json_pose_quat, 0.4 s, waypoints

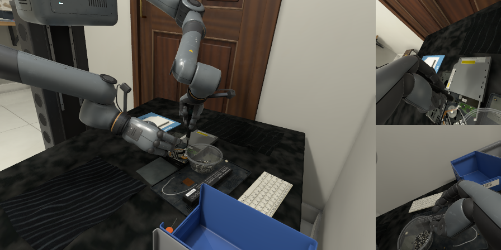R 542 -29 638, 30 81 -50, 94 -34 1, 8, tips 16 29 123, 25 64 125, 6 44 75, -13 40 67. L 489 129 619, -8 -2 -100, 78 -62 -5, 8, tips 16 -34 123, 24 -58 124, 6 -59 124, -14 -43 56. Base. Camera 883 -468 960, -50 74 -44, 81 59 7
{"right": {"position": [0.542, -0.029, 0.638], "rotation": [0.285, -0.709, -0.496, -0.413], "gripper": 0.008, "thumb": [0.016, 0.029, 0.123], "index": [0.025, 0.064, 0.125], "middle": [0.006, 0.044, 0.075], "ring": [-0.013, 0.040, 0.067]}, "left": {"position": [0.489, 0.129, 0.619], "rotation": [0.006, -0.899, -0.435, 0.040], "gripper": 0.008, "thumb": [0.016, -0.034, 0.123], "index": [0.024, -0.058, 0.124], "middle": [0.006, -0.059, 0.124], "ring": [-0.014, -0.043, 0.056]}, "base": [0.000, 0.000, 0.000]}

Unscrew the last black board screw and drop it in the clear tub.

{"right": {"position": [0.541, -0.029, 0.638], "rotation": [0.287, -0.707, -0.497, -0.414], "thumb": [0.017, 0.029, 0.124], "index": [0.025, 0.063, 0.125]}, "left": {"position": [0.488, 0.128, 0.617], "gripper": 0.000, "thumb": [0.021, -0.070, 0.106], "index": [0.023, -0.039, 0.115], "middle": [0.006, -0.040, 0.113], "ring": [-0.013, -0.042, 0.057]}}
